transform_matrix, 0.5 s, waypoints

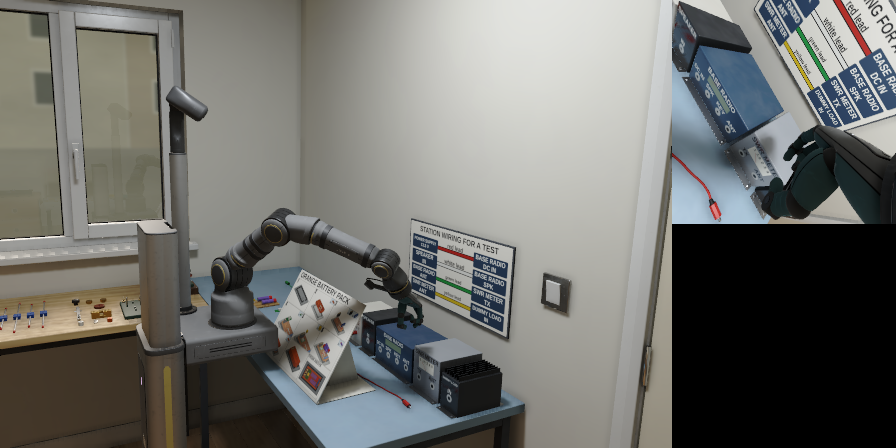R 447 -400 202, -7 -14 -99, 98 17 -9, 16, tips 14 20 90, 14 59 92, 5 37 62. Base. Camera -399 -1602 760, 44 88 -18, 89 -45 2
matrix: -0.177 0.982 -0.069 0.447 0.976 0.166 -0.143 -0.400 -0.129 -0.092 -0.987 0.202; gripper: 0.016; thumb: 0.014 0.020 0.090; index: 0.014 0.059 0.092; middle: 0.005 0.037 0.062
base: 0.000 0.000 0.000

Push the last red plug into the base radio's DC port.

matrix: 0.043 0.999 -0.006 0.430 0.991 -0.044 -0.124 -0.461 -0.124 0.000 -0.992 0.089; gripper: 0.015; index: 0.015 0.059 0.092
